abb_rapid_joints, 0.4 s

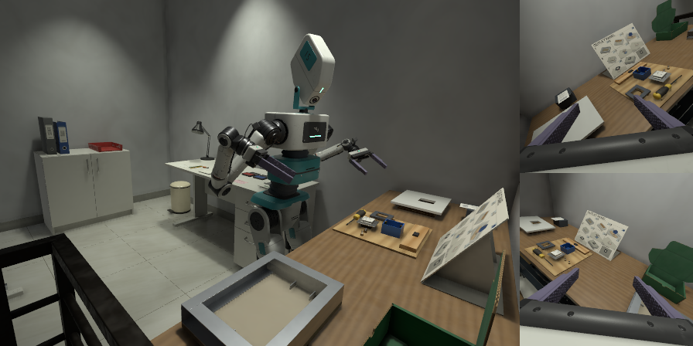R joints -28 26 81 139 -74 92 -35, 291 -383 1088, 79 41 -46, 51 -86 9, 128. L joints -40 16 68 135 -82 73 -60, 309 406 1014, 85 -33 -42, -45 -86 -23, 128. Torso joints 391. Base. Camera 796 -1096 1296, -65 72 -23, 73 68 4
T_ROB_R: MoveAbsJ [-28.5,25.5,80.7,138.9,-74.0,92.3,-35.2], vmax, fine, tool0;
T_ROB_R: g_MoveTo 128.0;
T_ROB_L: MoveAbsJ [-40.4,15.9,68.2,135.4,-81.6,72.8,-59.7], vmax, fine, tool0;
T_ROB_L: g_MoveTo 128.0;
Set_torso [391.2];
Set_base [0.0,0.0,0.0];

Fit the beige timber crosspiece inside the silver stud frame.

T_ROB_R: MoveAbsJ [-24.9,30.0,64.7,137.1,-86.7,83.9,-32.5], vmax, fine, tool0;
T_ROB_R: g_MoveTo 82.1;
T_ROB_L: MoveAbsJ [-40.4,16.0,68.1,135.4,-81.6,72.8,-59.7], vmax, fine, tool0;
